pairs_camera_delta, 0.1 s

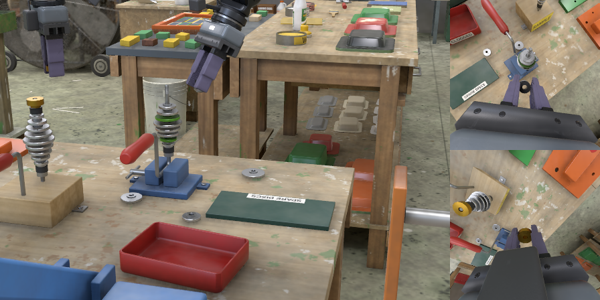R -333 -159 1310, 0 94 33, -47 -29 83, 27. L -52 -132 1327, -43 90 5, -50 -28 82, 24. Base. Camera 513, 0 -94 -33

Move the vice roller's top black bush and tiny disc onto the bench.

R: position x=+0 y=+0 z=+0 grip=-27 | L: position x=+7 y=+23 z=+14 rotation rx=+0.5 ry=+0.0 rz=+0.0 grip=-24 | base forward=+0 left=+0 turn_left=+0.0
